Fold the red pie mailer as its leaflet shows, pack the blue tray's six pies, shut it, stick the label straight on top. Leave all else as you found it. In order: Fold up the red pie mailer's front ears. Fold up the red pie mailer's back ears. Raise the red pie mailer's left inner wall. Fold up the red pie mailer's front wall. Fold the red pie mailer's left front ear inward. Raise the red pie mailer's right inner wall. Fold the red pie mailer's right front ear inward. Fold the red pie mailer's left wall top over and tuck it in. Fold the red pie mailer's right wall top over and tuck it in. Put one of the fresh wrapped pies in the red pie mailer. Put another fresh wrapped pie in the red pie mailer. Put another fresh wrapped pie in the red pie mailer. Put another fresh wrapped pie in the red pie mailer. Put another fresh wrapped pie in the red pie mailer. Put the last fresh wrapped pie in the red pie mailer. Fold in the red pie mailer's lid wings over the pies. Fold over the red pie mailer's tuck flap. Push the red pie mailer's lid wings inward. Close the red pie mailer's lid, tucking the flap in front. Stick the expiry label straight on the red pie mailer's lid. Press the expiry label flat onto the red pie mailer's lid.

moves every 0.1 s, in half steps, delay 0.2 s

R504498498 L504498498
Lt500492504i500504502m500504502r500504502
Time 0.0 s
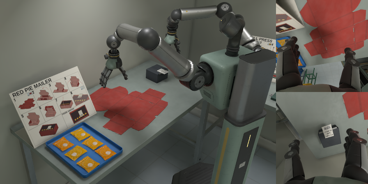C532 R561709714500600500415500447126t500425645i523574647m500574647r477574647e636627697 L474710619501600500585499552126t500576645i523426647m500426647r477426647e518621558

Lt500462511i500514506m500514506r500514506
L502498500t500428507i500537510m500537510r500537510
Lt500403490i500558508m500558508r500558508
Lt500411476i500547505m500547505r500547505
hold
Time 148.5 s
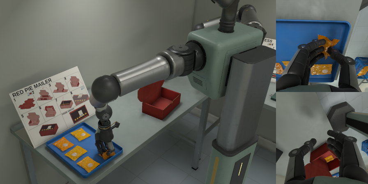C532 R596727665499599484540486410030t500475645i523523647m500523646r477523647e664624676 L469756526500600500569500427004t500521643i523501644m500500645r477502645e479634470

Lt500496500m500505499r500502500
Lt500495499i500502499
L502490500i500502499
L502478500m500505498
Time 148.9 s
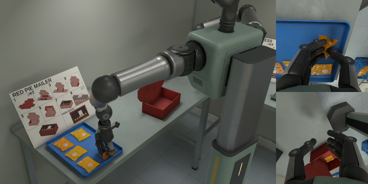C532 R596727665499599484540486410030t500475645i523523647m500523646r477523647e664624676 L469756526500600500569500427002t500520642i523503645m500500645r477503645e479634470

L502454500t500494499
L506430502500502500500i500502500
L525428525496510502500
L551440559492520504500
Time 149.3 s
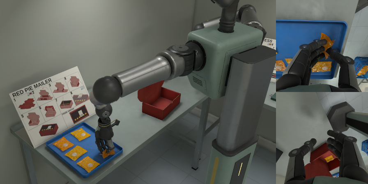C532 R596727665499599484540486410030t500475645i523523647m500523646r477523647e664624676 L469752526500600500569500427001t500519643i523504644m500500646r477504645e481633467

L569462584492528504500t500494498
L577478597494532504500
L579486597496534502500
L580482599500534498500
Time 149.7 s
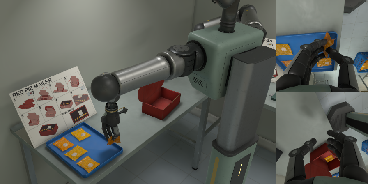C532 R596727664499599484540486409030t500475645i523523647m500523646r477523647e664624676 L478738537497600497558499419001t500519643i523505644m500500647r477504645e476633474

L581478593500534496500e456494640
L583476595502534496500e469490650
L581478593502534498500e485488655
L583478593502534500500e501492660
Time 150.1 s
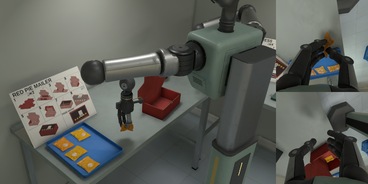C532 R596727665499599484540486410030t500475645i523523647m500523646r477523647e664624676 L495735558496600496536498407001t500518643i523505644m500500647r477504645e464633503

L583478595504534500500e515474665
L579478593504534502500e533456658
L577478595504536502500e546468645
L577482597504538500500e551484623
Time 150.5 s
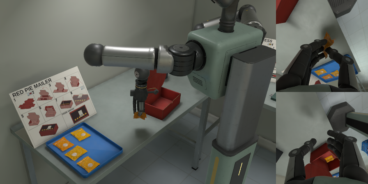C532 R596727665499599484540486410030t500475645i523523647m500523646r477523647e664624676 L513730579496600499511499401001t500518643i523505644m500500647r477504645e463629538

L577488599506538500500e560494612
L575494598506536500500e564500602
L573500598506534500500e563504588
L570504602506534502500e569504584
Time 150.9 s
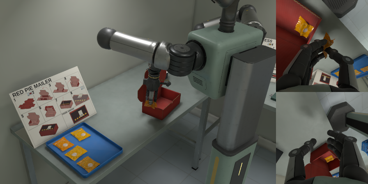C532 R597727665499599484540486410030t500475645i523523647m500523646r477523647e664624675 L529727600495600503483502401001t500518643i523505644m500500647r477504645e474624567

L564506602504532506500e581506583
L560504604502532508500e592504579
L551506591500528508500e584500565
L536514570498520506500
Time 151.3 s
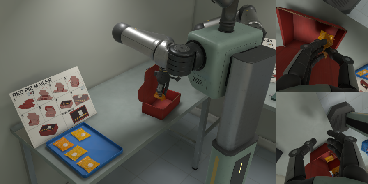C532 R597727665499599484540486410030t500475645i523523647m500523646r477523647e664624675 L545728623493600507459504409001t500518643i523505644m500499647r477504645e490625586

L518516539500512504500
L503508512
hold
L498498496
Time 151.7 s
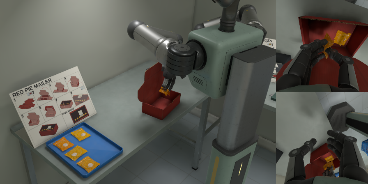C532 R597727665499599484540486410030t500475645i523523647m500523646r477523647e664624676 L553730638490599506446500416001t500518643i523505644m500499647r477504645e505626597

hold
hold
hold
L500498496
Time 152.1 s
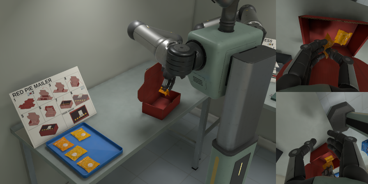C532 R597727665499599484540486410030t500475645i523523647m500523646r477523647e664624676 L553731639490599507445500417001t500518643i523505644m500499647r477504645e505626597

hold
hold
hold
hold
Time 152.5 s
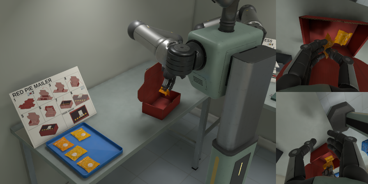C532 R597727665499599484540486410030t500475645i523523647m500523646r477523647e664624676 L553731639490599507445500417001t500518643i523505644m500499647r477504645e505626597

hold
hold
hold
hold
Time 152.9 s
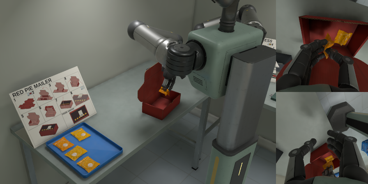C532 R597727665499599484540486410030t500475645i523523647m500523646r477523647e664624676 L553731639490599507445500417001t500518643i523505644m500499647r477504645e505626597

hold
hold
hold
hold
hold
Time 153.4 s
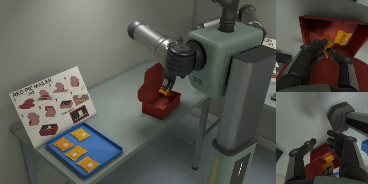C532 R597727665499599484540486410030t500475645i523523647m500523646r477523647e664624676 L553731639490599507445500417001t500518643i523505644m500499647r477504645e505626597

hold
hold
hold
hold
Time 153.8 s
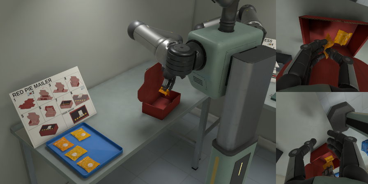C532 R597727665499599484540486410030t500475645i523523647m500523646r477523647e664624676 L553731639490599507445500417001t500518643i523505644m500499647r477504645e505626597

hold
hold
hold
hold
hold
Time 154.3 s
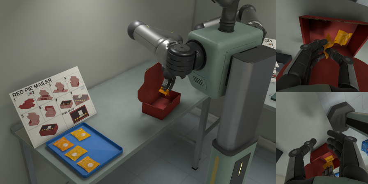C532 R597727665499599484540486410030t500475645i523523647m500523646r477523647e664624676 L553731639490599507445500417001t500518643i523505644m500499647r477505645e505626597

hold
hold
hold
hold
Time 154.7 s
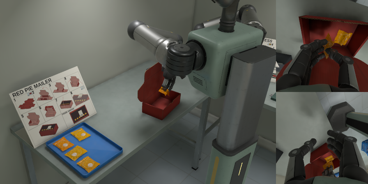C532 R597727665499599484540486410030t500475645i523523647m500523646r477523647e664624676 L553731639490599507445500417001t500518643i523505644m500499647r477505645e505626597

hold
hold
hold
hold
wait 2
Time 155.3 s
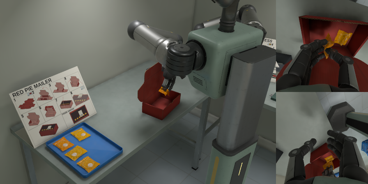C532 R597727665499599484540486410030t500475645i523523647m500523646r477523647e664624676 L553731639490599507445500417001t500518643i523505644m500499647r477505645e505626597

hold
hold
hold
hold
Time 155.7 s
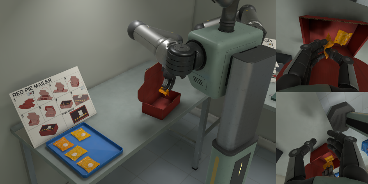C532 R597727665499599484540486410030t500475645i523523647m500523646r477523647e664624676 L553731639490599507445500417001t500518643i523505644m500499647r477505645e505626597

hold
hold
hold
hold
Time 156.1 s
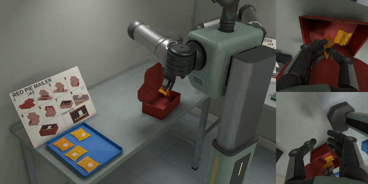C532 R597727665499599484540486410030t500475645i523523647m500523646r477523647e664624676 L553731639490599507445500417001t500518643i523505644m500499647r477505645e505626597

hold
hold
hold
L496544500
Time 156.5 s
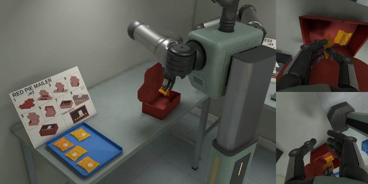C532 R597727665499599484540486410030t500475645i523523647m500523646r477523647e664624676 L553731639490599507445500417001t500518643i523505644m500499647r477505645e505626597

L492588502
L490596503
L490580503500500500500
L494560500e514538503
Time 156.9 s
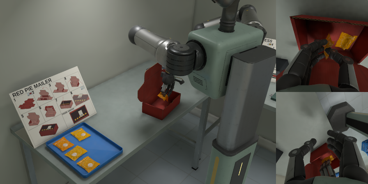C532 R597727665499599484540486410030t500475645i523523647m500523646r477523647e664624676 L552743640490599507445500417001t500518643i523505644m500499647r477505645e506632598

L496540498e514522505
L498516498
hold
hold
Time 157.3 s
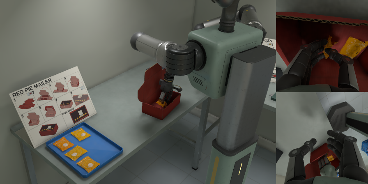C532 R597727665499599484540486410030t500475645i523523647m500523646r477523647e664624676 L551754640490599506445500416001t500517643i523505644m500499647r477505645e509641598

hold
hold
Lt500496499i500499500m500506497r500500499
Lt500502501i500489502m500496499r500490502
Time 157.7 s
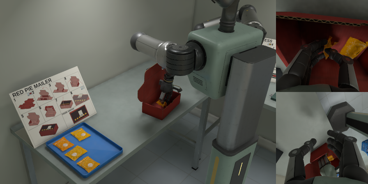C532 R597727665499599484540486410030t500475645i523523647m500523646r477523647e664624676 L551754640490599507445500416001t500517643i523505644m500498647r477505645e509641598

Lt500509502i500480502m500484500r500475503
Lt500514502i500468502m500477500r500471502
L500500498t500514502m500481500r500478501
Lt500511501i500483500m500484499r500485499
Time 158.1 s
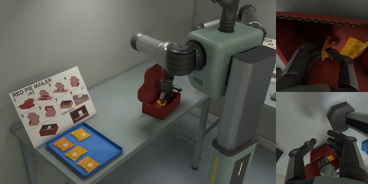C532 R597727665499599484540486410030t500475645i523523647m500523646r477523647e664624676 L551754640490599507445500416011t500520644i523493646m500491647r477491647e509641598

Lt500505501i500492500r500492500
Lt500501500
hold
hold
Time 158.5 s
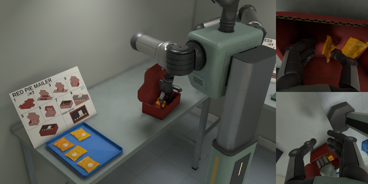C532 R597727665499599484540486410030t500475645i523523647m500523646r477523647e664624675 L551755640490599507445500416042t500532645i523472647m500473646r477473646e509641598

L500496498
L500490496
L500480496
L502470496
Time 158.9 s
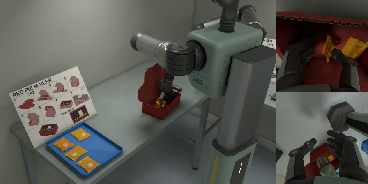C532 R597727665499599484540486410030t500475645i523523647m500523646r477523647e664624675 L551754640490599507445500416043t500531645i523471647m500471646r477472647e509641598

L504460496
L504442494
L506432494
L506436494
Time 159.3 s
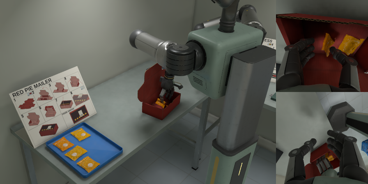C532 R597727665499599484540486410030t500475645i523523647m500523646r477523647e664624675 L552747640490599507445500416043t500531645i523471647m500471646r477472647e508637598

L504450494
L502474496
hold
hold
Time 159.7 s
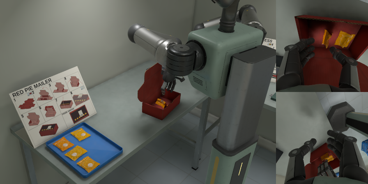C532 R597727665499599484540486410030t500475645i523523647m500523646r477523647e664624675 L553735639490599507445500416043t500531645i523471647m500471646r477472647e506630598

hold
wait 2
L498498494
L496498494
hold
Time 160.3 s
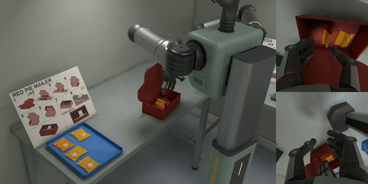C532 R597727665499599484540486410030t500475645i523523647m500523646r477523647e664624675 L553735639490599507445500416043t500531645i523471647m500471646r477472647e506630598

hold
hold
hold
Re494500500 L491482481502496500500e486482493
L478466461504492500500
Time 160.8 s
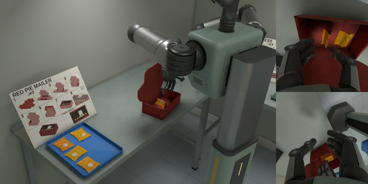C532 R597727665499599484540486410030t500475645i523523647m500523646r477523647e664624675 L552735639490599507445500416043t500531645i523471647m500471646r477472647e505629597

L462468428506484500500
L449482403506476500500e431482450
L444494391504474498500e439472448
L446504389500474498500e439478444
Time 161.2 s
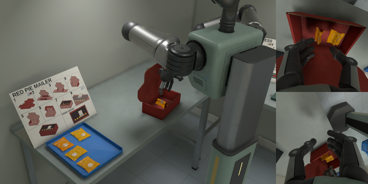C532 R597727665499599484540486410030t500475645i523523647m500523646r477523647e664624675 L547730628489599509453503412043t500531645i523471647m500471646r477472647e498625593

L444512389496472498500e441500441
L440514396492472500500e442508437
L432520398490470499500e440512426
L425522404492468498500e435522408
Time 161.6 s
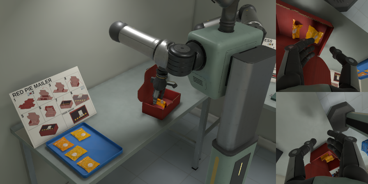C532 R597727665499599484540486410030t500475645i523523647m500523646r477523647e664624675 L536731608488599508469504405043t500531645i523471647m500471646r477472647e485622580

L417520411496466496500e431524384
L406518419498462496500
L400514434500460496500
L393510446502458496500
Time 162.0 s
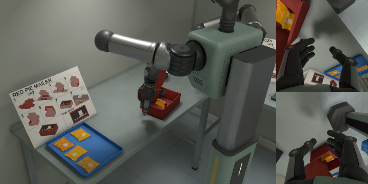C532 R597727665499599484540486410030t500475645i523523647m500523646r477523647e664624675 L517736586490599500496499400043t500531645i523471647m500471646r477472647e470625559

L386504457504460496500
L386500469504462498500e491514371
L383498473504460498500e500518388
L379498471504460498500
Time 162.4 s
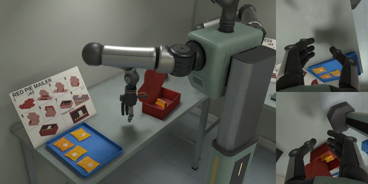C532 R596727665499599484540486410030t500475645i523523647m500523646r477523647e664624675 L493738575493600499526501403043t500531645i523471647m500471646r477472647e462627527

L383500471504462500500
L384502469504460502500
L384504467502464500500
L384504467500470498500
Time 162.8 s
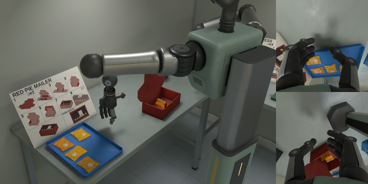C532 R596727665499599484540486410030t500475645i523523647m500523646r477523647e664624676 L467738569495600500553503416043t500531645i523471647m500471646r477472647e463630506

L388506470500480496500e498496504
L395510474500488494500
L421518481502492496500
L457526490
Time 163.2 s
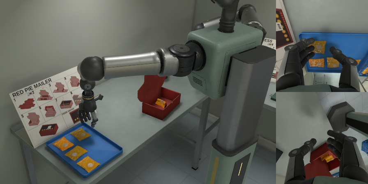C532 R596727665499599484540486410030t500475645i523523647m500523646r477523647e664624676 L442740562498600499569501428043t500531645i523471647m500471646r477472647e464630501

L482518493
L496504498
hold
L504498498500500500500
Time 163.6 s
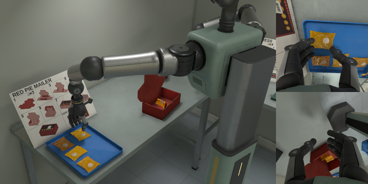C532 R596727665499599484540486410030t500475645i523523647m500523646r477523647e664624676 L433744560500600500571500430043t500531645i523471647m500471646r477472647e463631504

hold
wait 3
L504496500
L504496502
hold
